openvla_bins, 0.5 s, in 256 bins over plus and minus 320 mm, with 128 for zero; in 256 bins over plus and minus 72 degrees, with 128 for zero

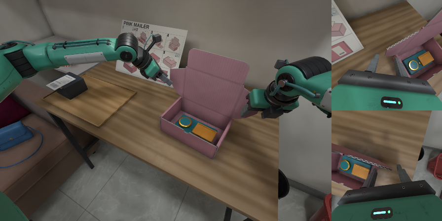R 295 12 516, 3 40 92, 100 7 -7, 59. L 5 -134 656, 64 36 68, 34 66 -67, 46. Base. Camera 523, 0 -71 -70

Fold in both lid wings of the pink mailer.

125 126 130 129 132 132 105 132 130 126 128 124 123 75 128 128 128
